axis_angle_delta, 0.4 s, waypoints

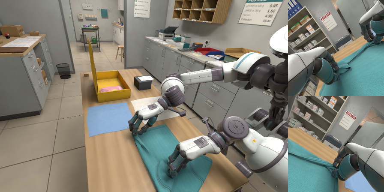R 896 -121 33, 39 0 -92, 92 0 39, 12, tips 21 41 154, 30 74 155, 6 74 155. L 828 102 36, 39 1 -92, -92 -1 -39, 11, tips 21 -42 154, 30 -73 155, 6 -73 155. Base. Camera 1089 315 525, -37 -77 -52, -92 39 7

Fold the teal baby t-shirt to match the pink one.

right position: -0.6 -0.1 0.1; rotation: 0.05 1.00 0.01 5.9; gripper: 1.9; thumb: 0.0 -0.3 0.0; index: 0.0 0.5 0.0; middle: 0.0 0.3 0.0
left position: -0.7 0.0 0.2; rotation: -0.05 1.00 0.00 6.0; gripper: 1.7; thumb: 0.0 0.4 0.0; index: 0.0 -0.5 0.0; middle: 0.0 -0.3 0.0
base: 0.0 0.0 0.0
